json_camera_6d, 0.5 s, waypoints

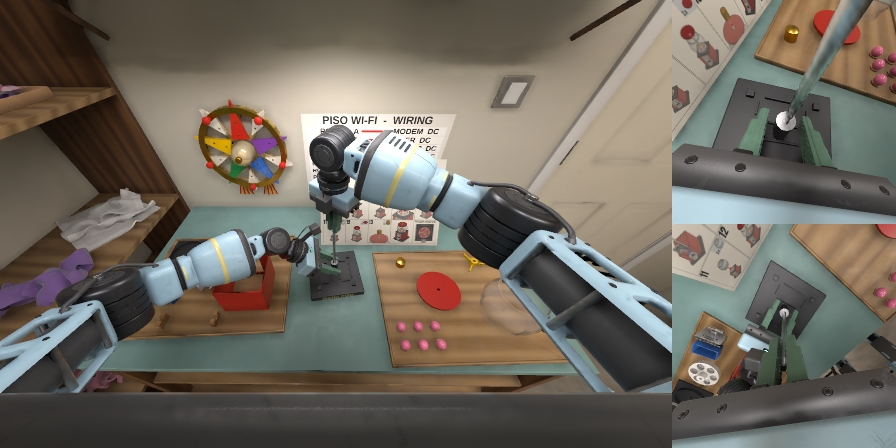R -5 6 571, 0 71 70, 78 44 -45, 7. L -4 127 688, 76 39 52, 14 69 -71, 38. Base. Head 0 44. Camera 627, 0 -72 -70
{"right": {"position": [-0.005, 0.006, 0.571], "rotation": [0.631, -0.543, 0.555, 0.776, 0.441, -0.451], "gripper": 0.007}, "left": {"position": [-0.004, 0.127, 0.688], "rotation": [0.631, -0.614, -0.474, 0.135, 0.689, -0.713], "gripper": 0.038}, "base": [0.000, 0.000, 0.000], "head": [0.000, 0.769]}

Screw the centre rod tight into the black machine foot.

{"right": {"position": [-0.006, 0.005, 0.570], "rotation": [0.988, 0.112, -0.108, -0.155, 0.696, -0.701], "gripper": 0.000}, "left": {"position": [-0.004, 0.127, 0.688], "rotation": [0.631, -0.614, -0.474, 0.135, 0.689, -0.712], "gripper": 0.038}, "base": [0.000, 0.000, 0.000], "head": [-0.001, 0.769]}
